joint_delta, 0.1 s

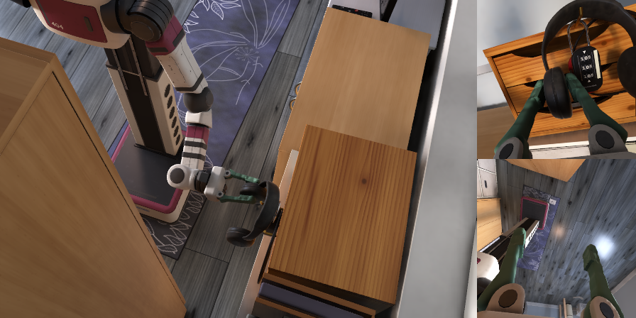R joints 13 133 119 -45 82 -155, 271 -287 432, 0 0 -100, 0 -100 0, 100. L joints 1 25 68 -78 -87 -70, 327 575 196, -3 97 23, 100 3 1, 32. Torso joints 931. Camera 791 679 1374, -41 -13 -90, -32 95 1

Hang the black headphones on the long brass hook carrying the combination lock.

R501498500498502501500 L526515363440496612468
